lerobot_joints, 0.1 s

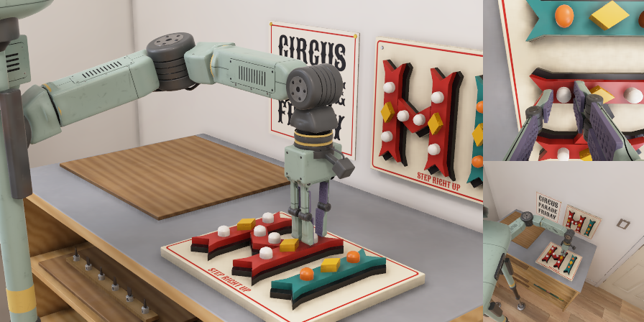R joints 33 105 93 84 75 89 0, 368 -554 64, 0 0 -100, -89 46 0, 29. Torso joints 616. Base. Camera -751 -963 556, 86 42 -30, 43 -90 -1
{"j1.pos": 32.8, "j2.pos": 105.2, "j3.pos": 92.6, "j4.pos": 84.5, "j5.pos": 74.7, "j6.pos": 89.1, "j7.pos": 0.3, "grip.pos": 24, "t1.pos": 615.7, "forward.pos": 0.0, "left.pos": 0.0, "turn_left.pos": 0.0}

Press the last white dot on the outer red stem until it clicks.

{"j1.pos": 32.9, "j2.pos": 106.8, "j3.pos": 91.7, "j4.pos": 84.2, "j5.pos": 73.2, "j6.pos": 90.2, "j7.pos": -3.3, "grip.pos": 24, "t1.pos": 615.7, "forward.pos": -0.1, "left.pos": 0.0, "turn_left.pos": 0.0}
